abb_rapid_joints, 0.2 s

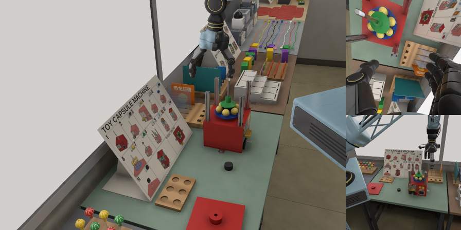R joints 21 54 49 100 -51 46 -11, 741 175 261, 5 7 -100, 46 88 9, 127, tips 0 -77 177, 30 74 178, 0 73 178, -30 74 179. Torso joints 694. Camera -342 672 785, 82 -24 -52, -32 -94 -7
MoveAbsJ [20.6,54.2,48.9,99.7,-51.0,46.4,-11.1], vmax, fine, tool0;
g_MoveTo 126.7;
Set_thumb [0.0,-77.4,176.7];
Set_index [30.3,73.7,178.3];
Set_middle [0.0,72.5,178.5];
Set_ring [-30.3,73.6,178.7];
Set_torso [694.0];

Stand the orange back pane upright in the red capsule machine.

MoveAbsJ [20.8,57.0,50.1,96.7,-51.9,47.7,-19.0], vmax, fine, tool0;
g_MoveTo 112.0;
Set_thumb [0.0,-71.4,175.7];
Set_index [30.3,62.7,177.3];
Set_middle [0.0,61.5,177.5];
Set_ring [-30.3,63.6,177.7];
